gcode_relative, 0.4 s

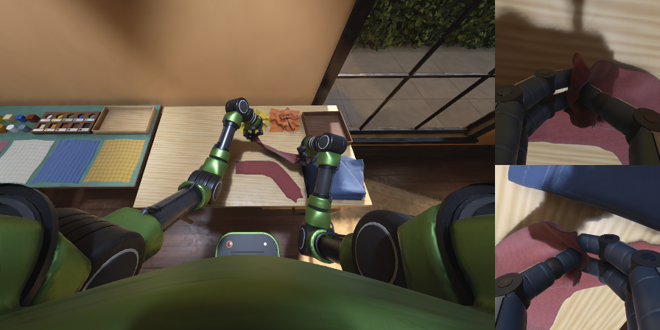R 505 -274 911, 0 0 -100, -91 -42 0, 0, tips 0 -5 140, 12 7 144, -12 7 144. L 649 -30 913, 12 0 -99, -1 -100 0, 0, tips 0 6 140, 12 -8 144, -12 -8 144. Base. Head 0 62. Camera 99 -1 1625, 47 0 -88, 0 -100 0

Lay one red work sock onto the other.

T1 G91 G1 X-32.4 Y-15.3 Z10.9
T2 G91 G1 X-30.4 Y-13.8 Z9.8 A0.0 B1.1 C0.0 S0.0
